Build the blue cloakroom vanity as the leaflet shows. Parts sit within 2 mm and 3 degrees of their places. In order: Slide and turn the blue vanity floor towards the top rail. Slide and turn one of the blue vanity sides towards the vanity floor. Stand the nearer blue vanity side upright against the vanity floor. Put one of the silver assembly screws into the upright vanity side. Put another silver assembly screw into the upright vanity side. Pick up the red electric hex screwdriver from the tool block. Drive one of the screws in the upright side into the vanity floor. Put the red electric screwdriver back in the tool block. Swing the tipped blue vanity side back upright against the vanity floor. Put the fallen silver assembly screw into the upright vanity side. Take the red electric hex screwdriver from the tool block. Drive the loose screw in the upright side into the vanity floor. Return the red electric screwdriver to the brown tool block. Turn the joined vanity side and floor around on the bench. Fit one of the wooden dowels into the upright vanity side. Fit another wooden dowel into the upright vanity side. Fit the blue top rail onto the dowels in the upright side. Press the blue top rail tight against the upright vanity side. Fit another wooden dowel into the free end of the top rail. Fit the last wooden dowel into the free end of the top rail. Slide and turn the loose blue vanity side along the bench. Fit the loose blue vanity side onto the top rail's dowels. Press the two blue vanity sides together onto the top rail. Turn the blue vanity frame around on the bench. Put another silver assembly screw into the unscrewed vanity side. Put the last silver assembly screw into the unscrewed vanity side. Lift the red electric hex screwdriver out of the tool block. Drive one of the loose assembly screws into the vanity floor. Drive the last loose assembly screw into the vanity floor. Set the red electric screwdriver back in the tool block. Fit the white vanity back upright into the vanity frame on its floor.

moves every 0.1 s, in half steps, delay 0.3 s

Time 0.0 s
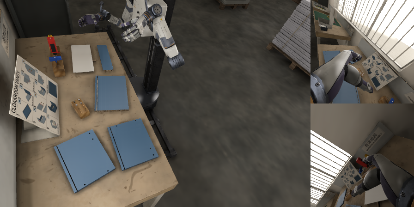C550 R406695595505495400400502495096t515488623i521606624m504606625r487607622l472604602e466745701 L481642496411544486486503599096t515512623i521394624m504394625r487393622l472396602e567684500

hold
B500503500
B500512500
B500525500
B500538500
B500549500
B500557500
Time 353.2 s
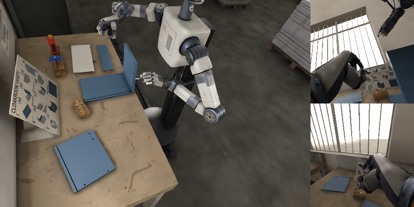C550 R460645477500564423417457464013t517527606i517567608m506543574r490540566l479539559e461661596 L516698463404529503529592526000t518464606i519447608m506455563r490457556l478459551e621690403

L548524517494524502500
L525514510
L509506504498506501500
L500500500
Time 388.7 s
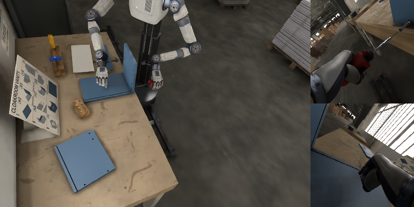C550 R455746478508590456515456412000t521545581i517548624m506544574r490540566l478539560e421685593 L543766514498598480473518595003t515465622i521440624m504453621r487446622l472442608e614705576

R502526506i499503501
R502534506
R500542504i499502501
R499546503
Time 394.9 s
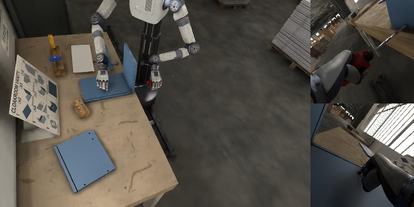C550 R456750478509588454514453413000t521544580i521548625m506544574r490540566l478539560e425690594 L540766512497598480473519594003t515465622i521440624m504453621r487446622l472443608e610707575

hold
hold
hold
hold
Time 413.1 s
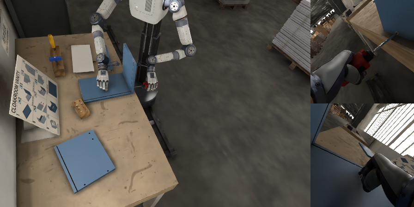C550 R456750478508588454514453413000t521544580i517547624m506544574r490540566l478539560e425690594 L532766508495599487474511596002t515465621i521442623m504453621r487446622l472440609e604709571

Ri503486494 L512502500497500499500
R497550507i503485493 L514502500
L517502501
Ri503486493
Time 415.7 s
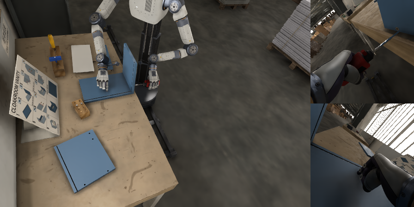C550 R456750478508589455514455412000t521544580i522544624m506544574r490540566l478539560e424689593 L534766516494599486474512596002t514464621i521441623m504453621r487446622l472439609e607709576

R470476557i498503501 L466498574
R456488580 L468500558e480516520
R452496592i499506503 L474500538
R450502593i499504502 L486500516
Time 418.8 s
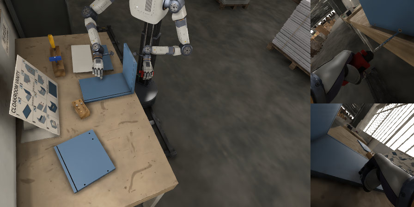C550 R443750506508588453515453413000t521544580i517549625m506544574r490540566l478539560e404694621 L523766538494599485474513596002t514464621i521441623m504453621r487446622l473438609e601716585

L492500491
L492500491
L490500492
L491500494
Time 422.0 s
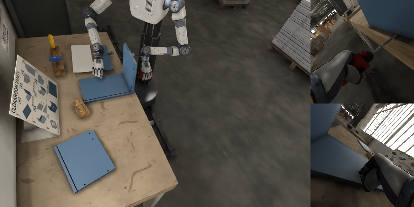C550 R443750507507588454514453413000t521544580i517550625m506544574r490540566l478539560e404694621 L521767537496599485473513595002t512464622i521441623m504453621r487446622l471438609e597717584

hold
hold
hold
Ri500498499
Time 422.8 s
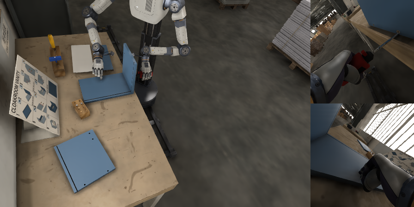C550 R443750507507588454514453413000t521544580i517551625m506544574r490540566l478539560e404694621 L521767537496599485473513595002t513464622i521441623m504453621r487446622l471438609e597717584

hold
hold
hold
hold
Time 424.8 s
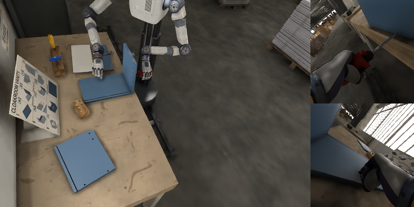C550 R442750507507588454514453413000t521544580i517551625m506544574r490540566l478539560e404694621 L522766538495599485473513596002t514464622i521441623m504453621r487446622l472438609e599716585

hold
L496502493502498499500
L493500493
L493500493
L493500493
L495502492
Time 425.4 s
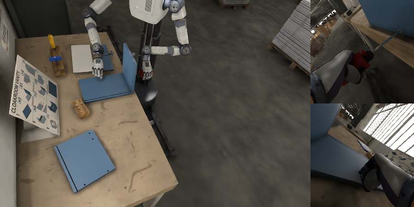C550 R442750507507588454514453413000t521544580i517551625m506544574r490540566l478539560e404694621 L522766538496599486473513595002t514464622i521441623m504453621r487446622l472438609e598717585

L493502493
L493502493t502474489i499513496l501502500
hold
Ri501496498
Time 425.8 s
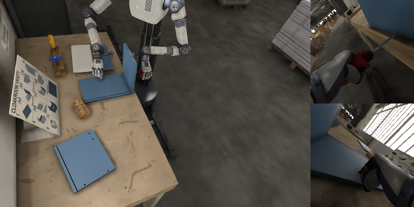C550 R442750507507588454514453413000t521544580i517551625m506544574r490540566l478539560e404694621 L521766537496599486473513595002t514464622i521441623m504453621r487446622l472438609e598717585

Ri501496498
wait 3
L496500493
hold
L496498493
L494500494
hold
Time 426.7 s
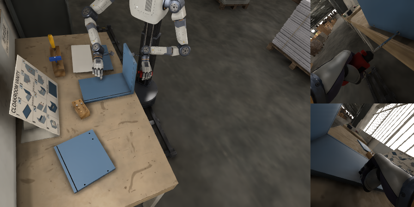C550 R442750507507588454514453413000t521544580i517551625m506544574r490540566l478539560e404694621 L521766537495599485473513595002t514464622i521441623m504453621r487446622l472438609e598717585

hold
L495502496
Ri501496498
L494504494
Ri501496498
Ri501496498 Lt502475489l500502500
Ri501496498 L496502493
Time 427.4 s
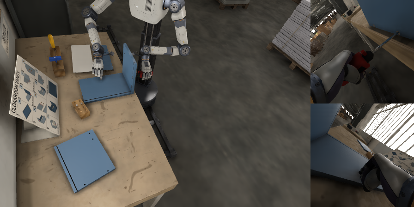C550 R442750507507588454514453413000t521544580i517551625m506544574r490540566l478539560e404694621 L521766537496599485472513595002t514464622i521441623m504453621r487446622l472438609e597717585

Ri501496498 L496502490
Ri501496498
Ri501496498
Ri501496498 L496500493
L496498493
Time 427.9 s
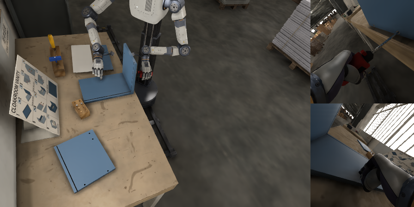C550 R442750507507588454514453413000t521544580i517551625m506544574r490540566l478539560e404694621 L521766537495599485473513595002t514464622i521441623m504453621r487446622l472438609e598717585

hold
L496498493
Lt501475490l501503499
L494500494
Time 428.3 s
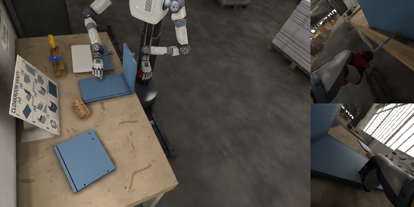C550 R442750507507588454514453413000t521544580i517551625m506544574r490540566l478539560e404694621 L521766537495599485473513595002t514464622i521441623m504453621r487446622l472438609e598717585

hold
L494502494
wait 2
L494502494
Ri501495498
hold
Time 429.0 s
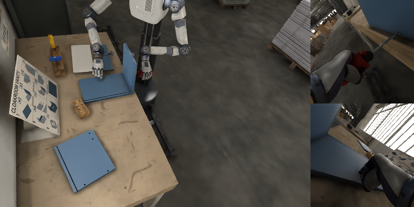C550 R443750507507588454514453413000t521544580i517551625m506544574r490540566l478539560e404694621 L521766537495599485472513595002t513464622i521441623m504453621r487446622l472439609e598717585

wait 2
L494500494
L494498494
hold
L495500496
Le498500494
L493502497l500501500
hold
L495504496
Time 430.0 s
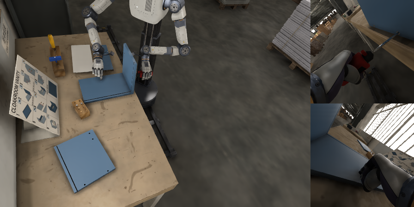C550 R443750507507588454514453413000t521544580i517551625m506544574r490540566l478539560e404694621 L521766537496599485472513595002t513464622i521441623m504453621r487446622l472439609e597717585

hold
L496506493
hold
Ri501495498 L497504492
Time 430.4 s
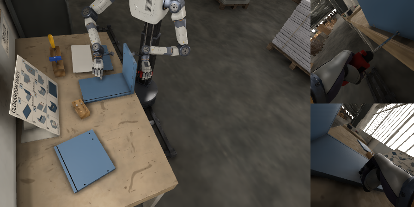C550 R443750507507588454514453413000t521544580i517551625m506544574r490540566l478539560e404694621 L521766537495599485472513595002t513464622i521441623m504453621r487446622l471439609e597717584

Ri501495498 L497502492
Ri501495498 L496502490
Ri501495498 L496500490
Ri501495498 L497498492
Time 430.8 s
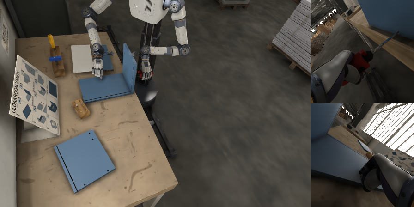C550 R443750507507588454514453413000t521544580i517551625m506544574r490540566l478539560e404694621 L521766537495599485472513595002t513464622i521441623m504453621r487446622l471439609e598717584

Ri501495498 L497498492
Ri501495498 L496498493
Ri501495498 L496498493
Ri501495498 L495498496
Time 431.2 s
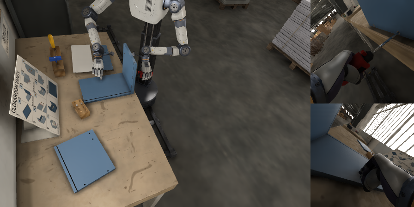C550 R443750507507588454514453413000t521544580i517551625m506544574r490540566l478539560e404694621 L521766537495599485473513595002t513464622i521441623m504453621r487446622l471438609e598717584

Ri501495498
Ri501495498
Ri501495498 L494502494
Ri501495498
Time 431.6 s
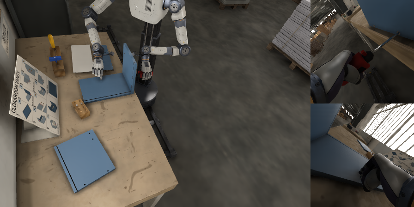C550 R443750507507588454514453413000t521544580i517551625m506544574r490540566l478539560e404694621 L521766537496599486473513595002t513464622i521441623m504453621r487446622l471438609e598717584

Ri501495498 L494502494
Ri501495498 L494502494
Ri501495498
Ri501495498
Ri501495498
Ri501495498
Ri501495498
Ri501495498
Ri501495498 L495502496
Ri501495498
Ri501495498
Ri501495498 L495502496
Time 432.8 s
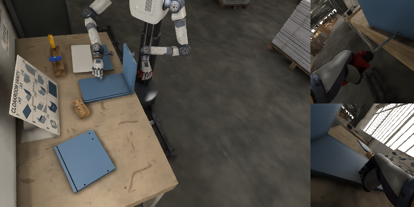C550 R443750507507588454514453413000t521544580i517551625m506544574r490540566l478539560e404694621 L521766537495599485472513595002t513464622i521441623m504453621r487446622l471438609e598717584

Ri501495498
Ri501495498 L492502495t500475490l501502500
Ri501495498
Ri501495498 L491502494
Ri501495498
Ri501495498
Ri501495498 L491500494
Ri501495498
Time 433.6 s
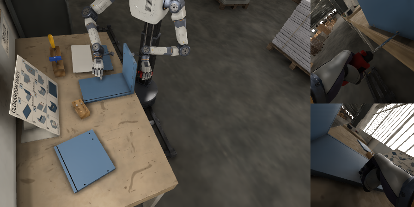C550 R443750507507588454514453413000t521544580i517551625m506544574r490540566l478539560e404694621 L520766537495599485472513595002t512464622i521441623m504453621r487446622l471438609e597717585

Ri501495498
hold
hold
hold
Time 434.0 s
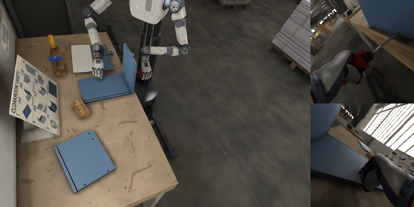C550 R443750507507588454514453413000t521544580i517551625m506544574r490540566l478539560e404694621 L520766537495599485472513595002t512464622i521441623m504453621r487446622l471438609e597717585

hold
hold
hold
hold
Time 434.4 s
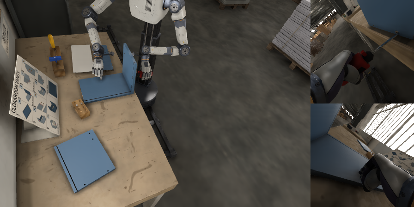C550 R443750507507588454514453413000t521544580i517551625m506544574r490540566l478539560e404694621 L520766538495599485473513595002t512464622i521441623m504453621r487446622l471438609e597717585

hold
Lt503475490
hold
hold
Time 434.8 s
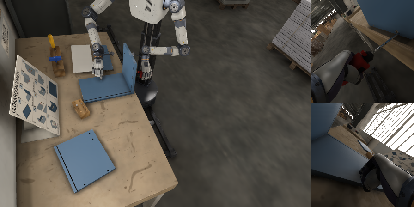C550 R443750507507588454514453413000t521544580i517551625m506544574r490540566l478539560e404694621 L520766538496599486473513595002t512464622i521441623m504453621r487446622l471438609e597717585

Ri501494498
hold
hold
hold
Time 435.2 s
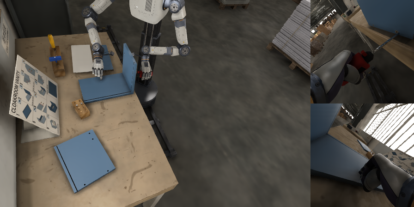C550 R443750507507588454514453413000t521544580i517551625m506544574r490540566l478539560e404694621 L520766538496599486473513595002t512464622i521441623m504453621r487446622l471438609e597717585

hold
hold
hold
hold
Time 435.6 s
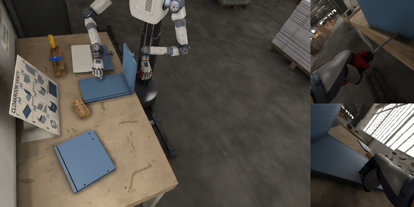C550 R443750507507588454514453413000t521544580i517551625m506544574r490540566l478539560e404694621 L520766538496599486473513595002t512464622i521441623m504453621r487446622l471438609e597717585

hold
hold
hold
hold
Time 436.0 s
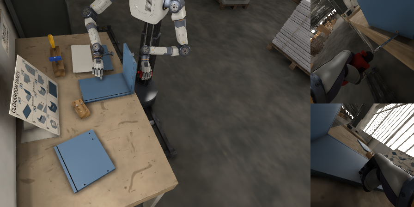C550 R443750507507588454514453413000t521544580i517551625m506544574r490540566l478539560e404694621 L520766538496599486473513595002t512464622i521441623m504453621r487446622l471438609e597717585

hold
hold
hold
hold
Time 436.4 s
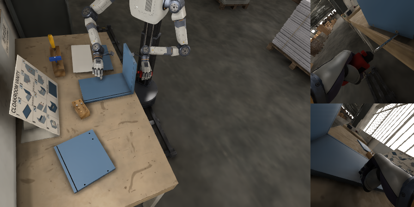C550 R443750507507588454514453413000t521544580i517551625m506544574r490540566l478539560e404694621 L520766538496599486473513595002t512464622i521441623m504453621r487446622l471438609e597717585

Ll500503499
hold
hold
hold
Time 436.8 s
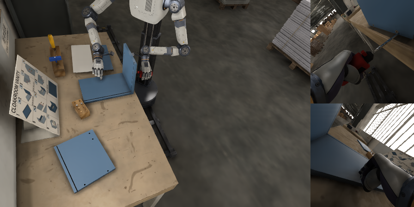C550 R443750507507588454514453413000t521544580i517551625m506544574r490540566l478539560e404694621 L520766538496599486473513595002t512464622i521441623m504453621r487446622l471439609e597717585

Ri501494497
hold
hold
hold
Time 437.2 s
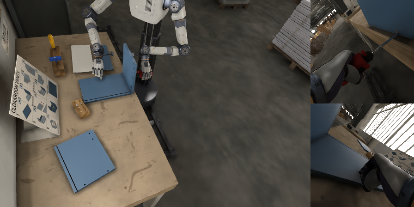C550 R443750507507588454514453413000t521544580i517551625m506544574r490540566l478539560e404694621 L520766537496599486473513595002t512464622i521441623m504453621r487446622l471439609e597717585

L493500493
L496500493
L498500494
L501498494
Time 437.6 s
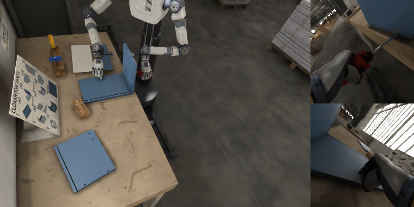C550 R443750506507588454514453413000t521544580i517551625m506544574r490540566l478539560e404694621 L520766538496599486473513595002t512464622i521441623m504453621r487446622l471439609e597717585

L501500494
L502500492
hold
L502500492
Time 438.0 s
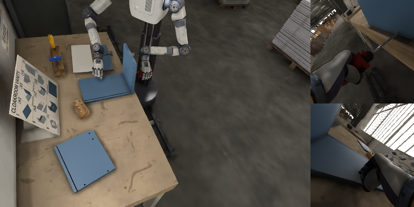C550 R443750506507588453514453413000t521544580i517551625m506544574r490540566l478539560e404694621 L521766537496599486473513595002t513464622i521441623m504453621r487446622l471439609e598717585

L500500493
hold
hold
L498502494
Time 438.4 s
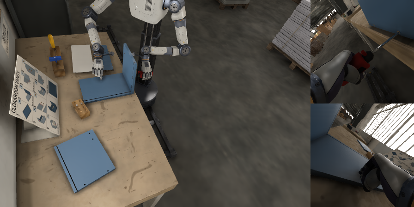C550 R443750506507588453514453413000t521544580i517551625m506544574r490540566l478539560e404694621 L521766537496599486473513595002t513464622i521441623m504453621r487446622l471439609e598717584

hold
L500502493
hold
L497500492
L495500492
L493500493
L493502493
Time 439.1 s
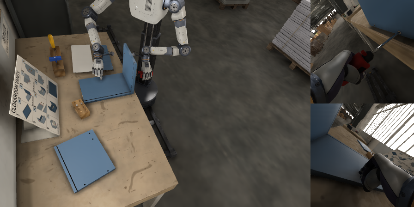C550 R443750506507588453514453413000t521544580i517551625m506544574r490540566l478539560e404694621 L521766536496599486473513595002t513464622i521441623m504453621r487446622l471439609e598717584

L490502492
hold
L490500492
hold
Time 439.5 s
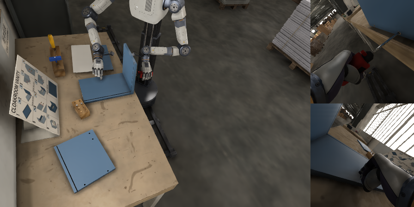C550 R443750506507588454514453413000t521544580i517551625m506544574r490540566l478539560e404694621 L521766536496599486473513595002t513464622i521441623m504453621r487446622l471439609e598717584

hold
hold
hold
hold
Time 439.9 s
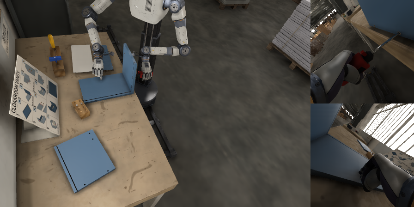C550 R443750506507588454514453413000t521544580i517551625m506544574r490540566l478539560e404694621 L521766536495599486473513595002t512464622i521442623m504453621r487446622l471439609e598717584

hold
hold
Ri502494497
hold
